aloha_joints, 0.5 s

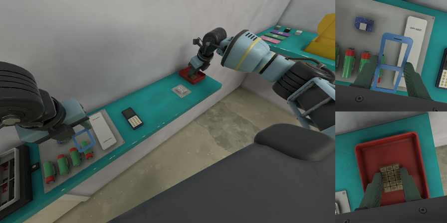R joints 106 52 -68 75 -105 75 7, 670 -395 22, 36 8 -93, 25 -97 1, 31. L joints 119 36 -78 121 -106 101 95, 484 141 87, 31 6 -95, 23 -97 2, 46. Torso joints 329. Camera 207 -31 403, 57 -26 -78, -42 -91 0
[2.071, 0.637, -1.359, 2.117, -1.852, 1.768, 1.656, 0.42, 1.851, 0.899, -1.186, 1.313, -1.834, 1.308, 0.124, 0.28, 0.329]

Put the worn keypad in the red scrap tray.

[2.071, 0.636, -1.359, 2.116, -1.852, 1.768, 1.656, 0.34, 1.852, 0.894, -1.190, 1.304, -1.834, 1.316, 0.120, 0.39, 0.329]
